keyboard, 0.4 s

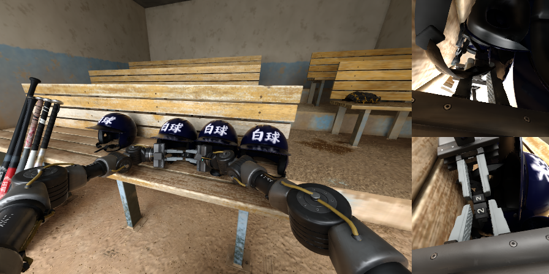R -81 319 625, -78 17 61, 4 -95 31, 28. L -121 320 629, 100 5 8, 3 -95 30, 22. Head 18 20. Camera 380, 0 34 94, 100 0 0

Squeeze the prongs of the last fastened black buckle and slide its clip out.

R> a1 f2 w9 e2 L> d1 f1 w5 x22
